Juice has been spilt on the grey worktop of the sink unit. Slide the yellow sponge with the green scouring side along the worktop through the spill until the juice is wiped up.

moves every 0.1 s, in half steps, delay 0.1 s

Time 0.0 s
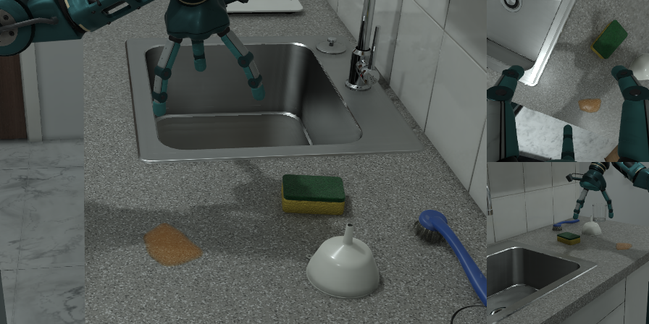C530 R496635528515599502514500401148t500416653i573542653m427542653e429604510

hold
R507502498503506499500t500506500i495497500m505497500
R517504496505514498500t500512500i490494500m510494500
R525506491507522498500t500511500i490494500m510494500
R532508489510530497500t500505500i501500500m499500500
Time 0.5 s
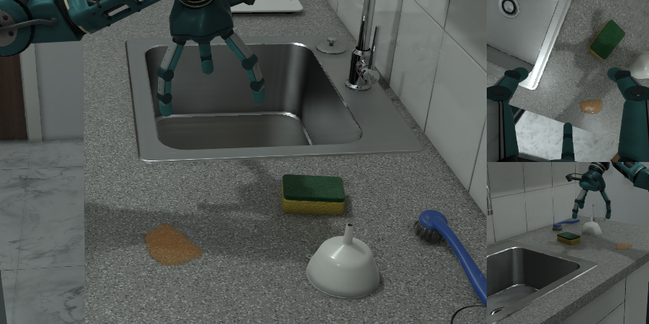C530 R498636528516599503507502400134t500425653i565538653m435538653e429604510

R533510492512534496500t500507502i488493502m512493502
R532510491512534496500t500496500i498499500m502499500
R530508490512534496500t500500499
R529508492513536494500t500500499i499500499m501500499
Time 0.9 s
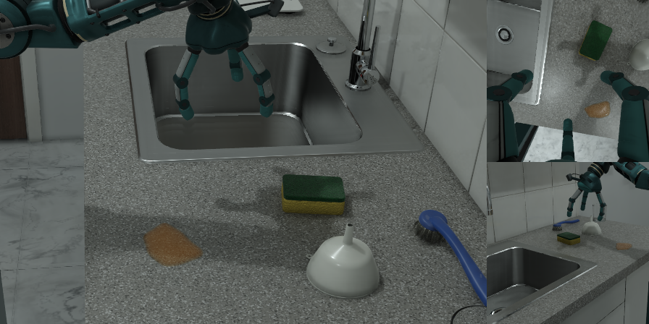C530 R506638526519598508482511402122t500428654i559534654m441534654e429604508

R526508493511536494500t500518501i479488500m521488500
R527508491510534495500t500502500i501500499m499500499
R527506491512534496500t500497499
R527506491512534496500
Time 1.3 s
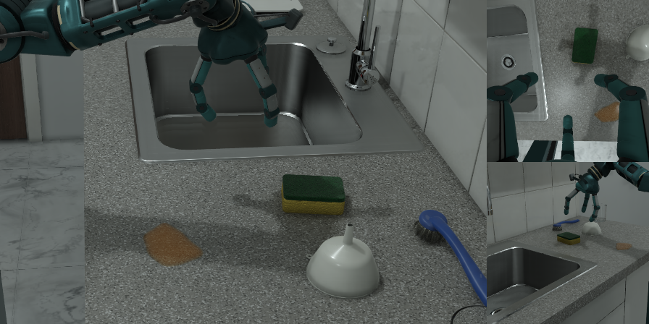C530 R512639524525596510457521412107t500435654i552530654m448530654e427605507

R526508493510534495500
R526508493510534495500
R526508493513534494500
R526508493513534494500
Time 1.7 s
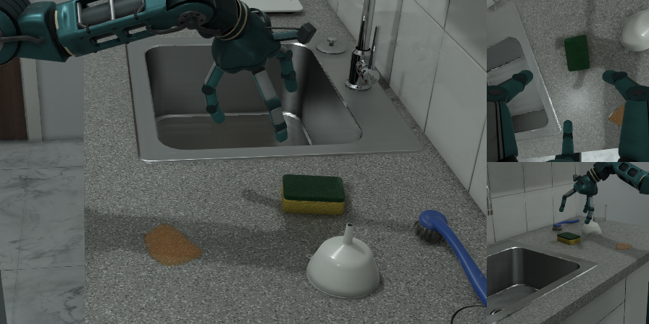C530 R518641522530595512437529428123t500430652i560535652m440535652e425606507

R526508493510534495500
R529506492510534495500
R531508493512536496500
R531508493512536496500
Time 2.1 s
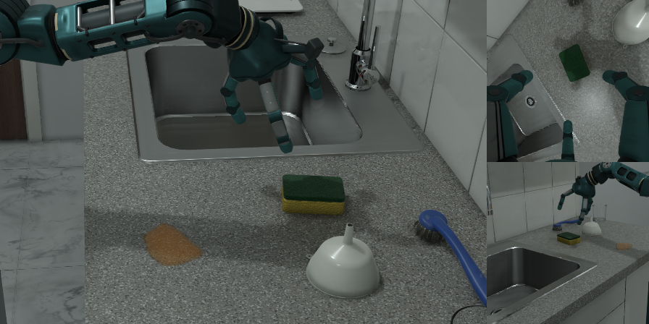C530 R525643521536592512422537450123t500430652i560535652m440535652e425607508

R532508491510534495500
R533508492510532495500
R533508492508528497500
R529508492505520498500
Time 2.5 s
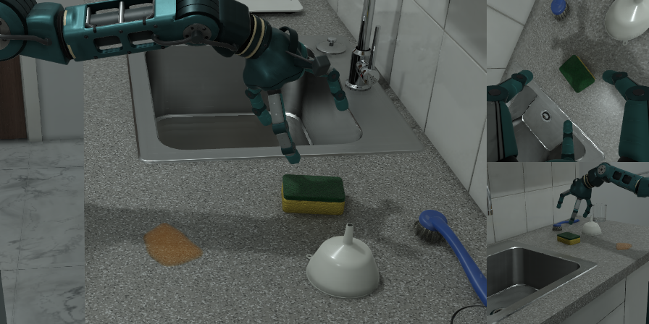C530 R532645519542590510413543475123t500430652i560535652m440535652e426605510

R519506495503510497500
hold
R500500500500502500500
hold
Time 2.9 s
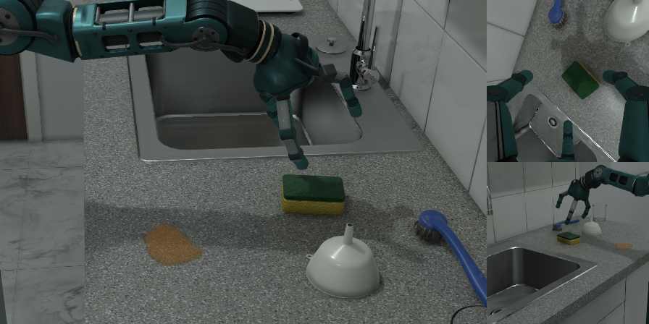C530 R536646518543590509412544482123t500430652i560535652m440535652e429603510

hold
hold
R500506500
R500520500e500518500
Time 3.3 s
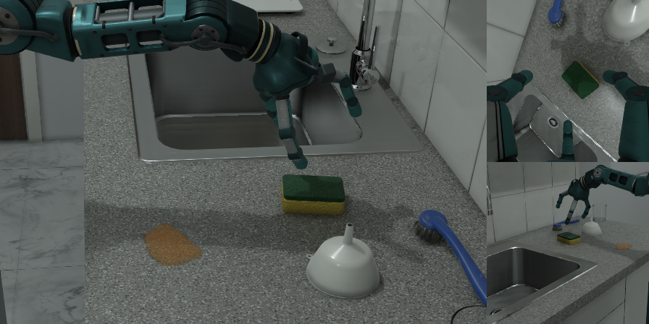C530 R536646518543590508412544483123t500430652i560535652m440535652e429603510

R500536500e500536500
R500546500e500544500
R501548498e501542498
R501544498e500542500
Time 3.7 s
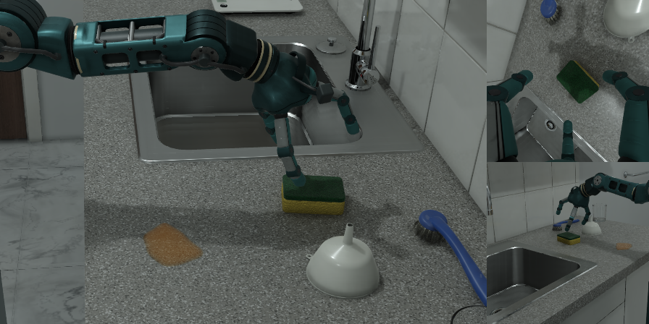C530 R536654518543590509412544483123t500430652i560535652m440535652e429609510

R500534500e500542500
R500516500e500532500
Re500512500
hold
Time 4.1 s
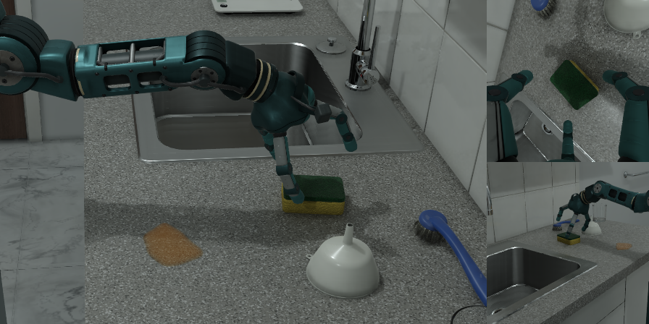C530 R536660518543590509412544483123t500430652i560535652m440535652e429618510

hold
hold
R504514500t500503500i499499500m501499500
R511524500t500508500i494496500m506496500
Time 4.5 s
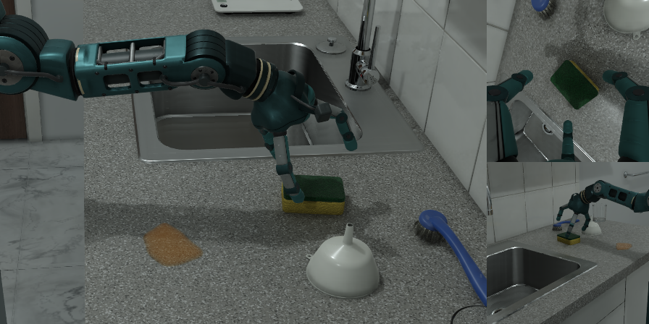C530 R536661518543590509412544483123t500430652i560535652m440535652e429618510

R514528501t500513500i489494500m511494500
R516530502t500510500i489494500m511494500
R514530501t500506500i489494500m511494500
R513526501t500503500i489494500m511494500
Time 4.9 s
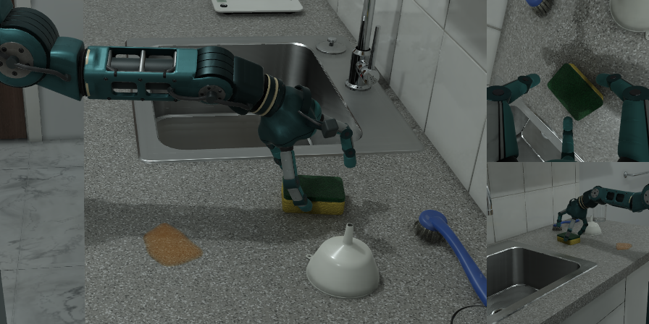C530 R539667518543590509412544482099t500442652i550529652m450529652e433615510

R510520502t500504500i489494500m511494500
R507516503t500506500i490494500m510494500
R504508501t500508500i496498500m504498500
Rt500511500i496498500m504498500
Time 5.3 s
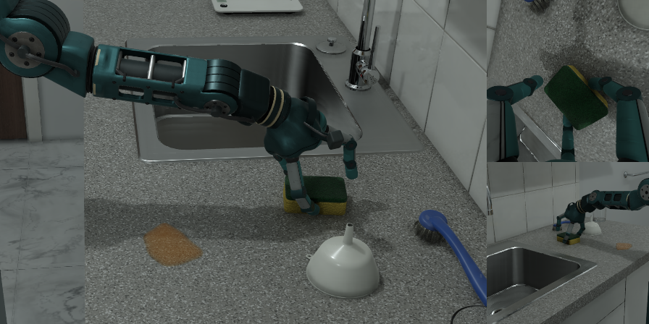C530 R541671518543590508412544482078t500448652i539522652m461522652e436611510

Rt500512500i496498500m504498500
R500502500t500505500
Ri499500500m501500500
Rt500503499i494497499m506497499
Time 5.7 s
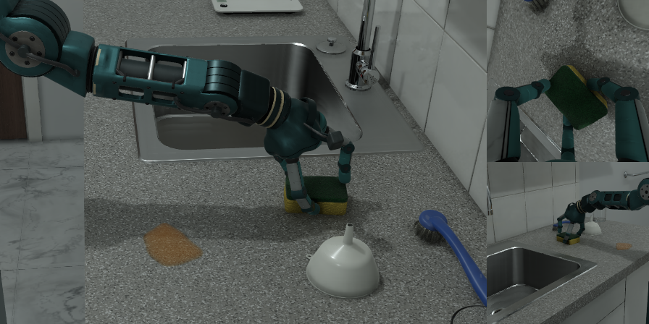C530 R541671518543590509412544482068t500459653i537521653m463521652e437611510

R498502499t500503500i497499500m503499500
R488504493t500502500
R474508483t500505499i492496498m508496498
R456508470t500501500i499499500m501499500
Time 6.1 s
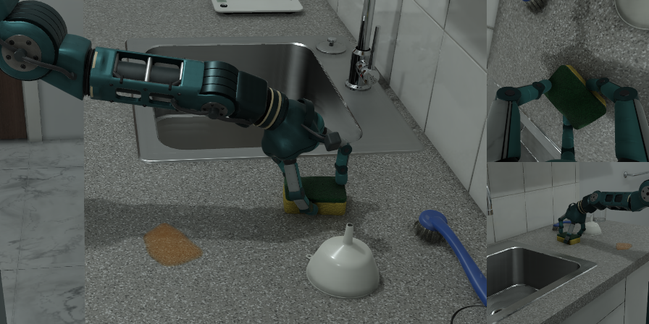C530 R540672518543590509412544482065t500461652i536521653m464521652e435612510

R437506458499500502500t500504499i495497499m505497499
R425504451499500504500t500505499i493496499m507496499
R419504449500500504500
R419504449500500504500
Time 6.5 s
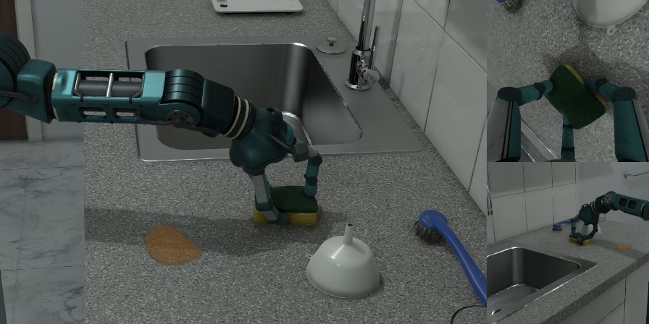C530 R526672509542590508411543482058t500464652i533519652m467519652e422623507

R420504447498500506500t500503500i496498499m504498499
R422504448t500502500i498499500m503498500
R424504449m502499500
R429504451t500501500
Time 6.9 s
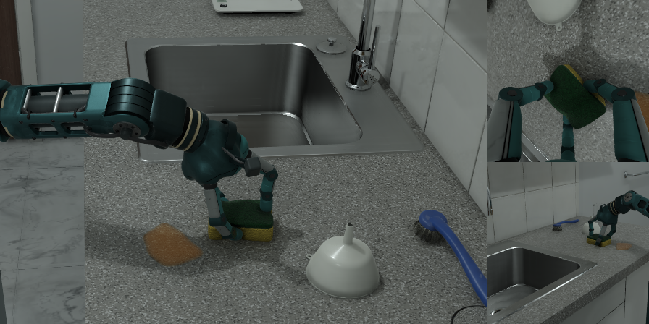C530 R509672498540591508411541482057t500465652i532519652m467519652e407630504

R435504453i498499500m502499500
R438504454t500501500i499499500
R441506453t500501500m502499500
R444506450
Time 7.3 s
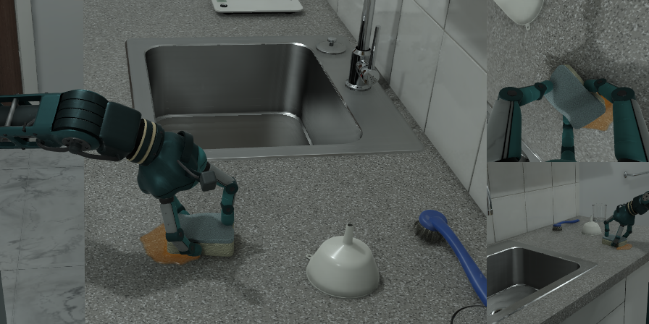C530 R495672488540591508411541482059t500464652i533519653m466519652e396634503

R445504453t500501500m502499500
R449504467
R452504485
R458504507
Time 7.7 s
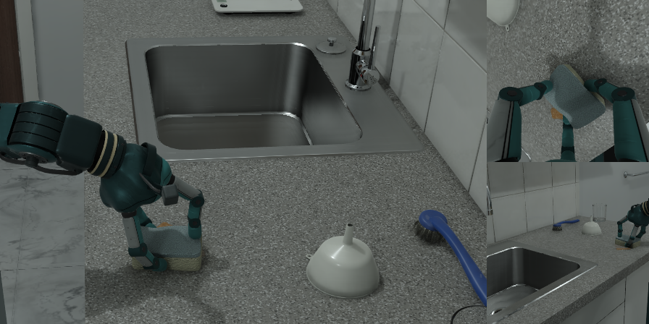C530 R484672480540591508411541482060t500463652i533519653m466520653e389636503

R466504527
R486504542
R507504548501498503500
R530504550
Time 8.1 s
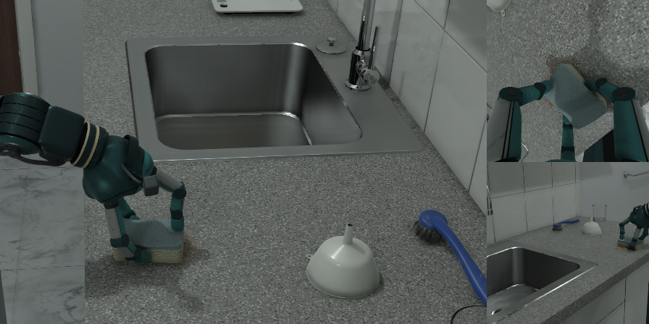C530 R479672486540591507410541482060t500463652i534520653m466520653e382637507

R546504552
R553504555
R555504556
R553504555
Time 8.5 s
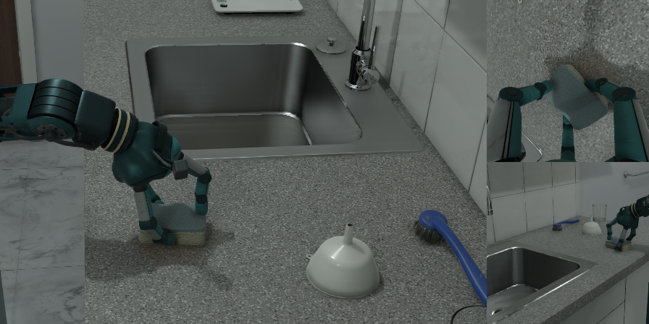C530 R489672497539592508410540482060t500464652i534520653m466520653e386636507

R550502552
R541498542
R530496529m502499500
R518498515
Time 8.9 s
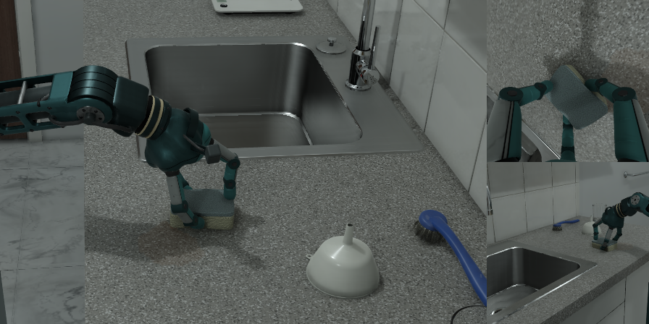C530 R498672506539592508410540482060t500464652i535520653m466520653e394635508

Ri498499499
hold
R499500502m502499499
Rt500500501
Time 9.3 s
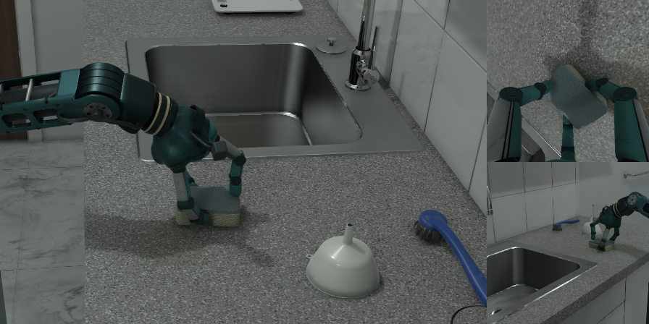C530 R500671508539592508410540482061t500464652i535520653m465520653e396634508

R500498500t500489503i506504503m493504502
R500496500t500468503i524514503m475514503
R500496500t500459500i534520500m466520500
R500492500t500466497i530517497m470517497
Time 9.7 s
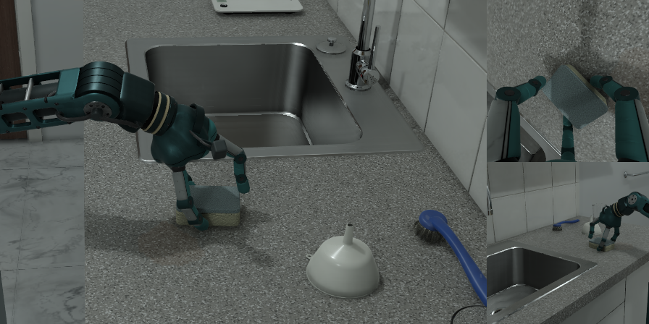C530 R499671508539592508410540482098t500443656i549528656m451529656e396634508

R496484499t500481497i522512495m480512495
R490470498t500492498i509505497m492505498
R479452498t500497499i502501499m498501499
R469440496
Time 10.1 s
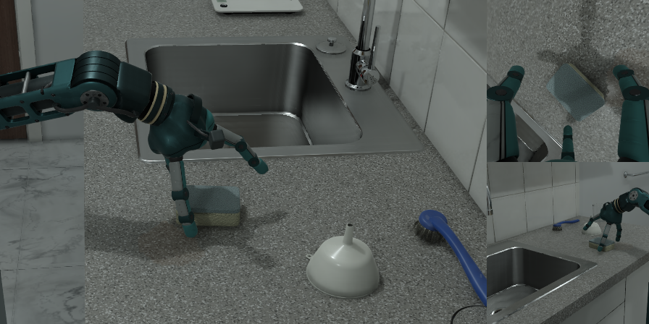C530 R498666508539592508410540482148t500416653i575543652m426543652e396634508

R457436494
R448438495
R446442494
R451448494
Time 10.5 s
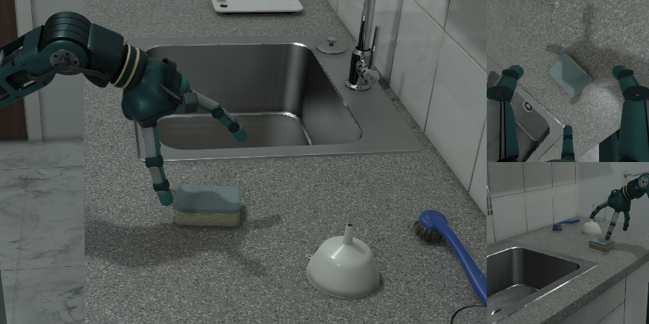C530 R488652507540591508410541482148t500415652i573542652m427542652e391635508

R461460495
R473472498
R487486499499500502500
R496496499
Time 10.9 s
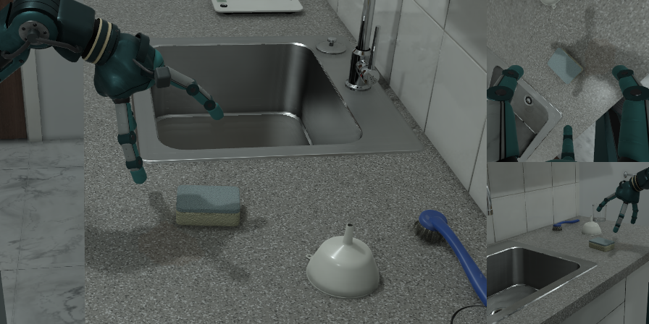C530 R480644506540591508410540482148t500415652i573542652m427542652e388636508

hold
hold
hold
hold
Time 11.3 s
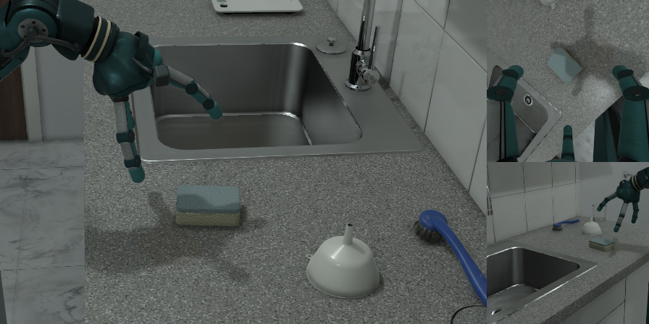C530 R480644505539592508410540482148t500415652i573542652m427542652e389636508

hold
hold
hold
hold
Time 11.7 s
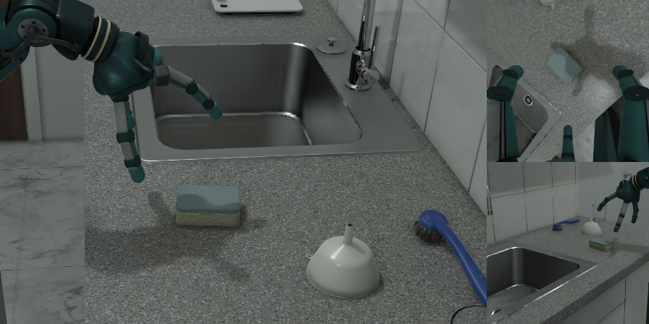C530 R480644505539592508410540482148t500415652i573542652m427542652e389636508

hold
hold
hold
hold
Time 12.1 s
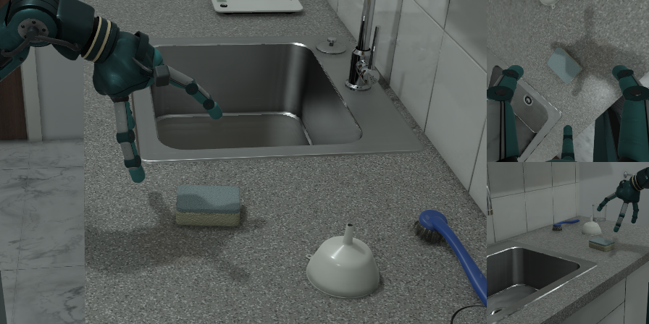C530 R480644505539592508410540482148t500415652i573542652m427542652e389636508

hold
hold
hold
hold
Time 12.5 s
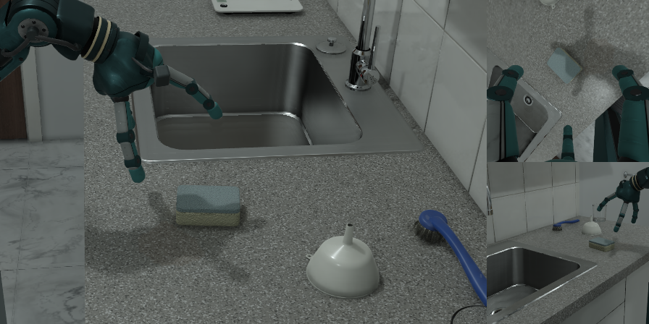C530 R480644505539592508410540482148t500415652i573542652m427542652e389636508

done
